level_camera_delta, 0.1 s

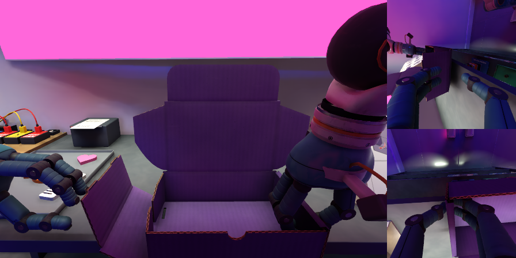R 154 214 216, -4 99 14, -100 -4 0, 4, tips 0 -12 145, 12 8 145, -12 9 145. L -178 183 221, 89 46 -2, -46 89 0, 37, tips 0 28 145, 12 -27 146, -12 -27 147. Base. Head 0 17. Camera 246, 0 30 96, 100 0 0

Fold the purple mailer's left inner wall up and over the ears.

R500500500500500500496t500520490i500485493m500487494 L524506492500498502499t500500501i500500500m500500500 B500500500
